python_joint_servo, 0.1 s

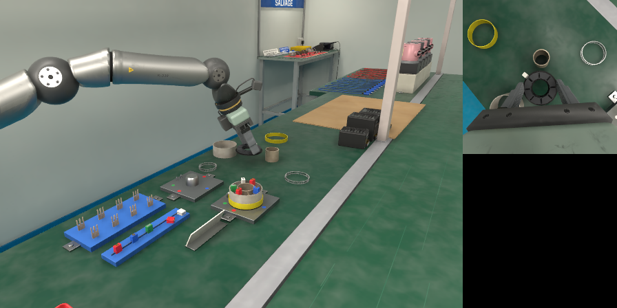R joints 23 63 -21 37 18 58 2, 738 -406 53, 34 -26 -91, -60 -80 0, 67. Torso joints 331. Base. Camera -23 -879 386, 76 53 -37, 57 -82 -1
arm.servo_j([0.398, 1.093, -0.371, 0.640, 0.315, 1.006, 0.031])
arm.gripper.move(0.067)
torso.move(0.331)
base.move(0.000, 0.000, 0.000)

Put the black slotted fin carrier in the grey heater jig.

arm.servo_j([0.408, 1.025, -0.340, 0.718, 0.318, 0.993, -0.064])
arm.gripper.move(0.061)
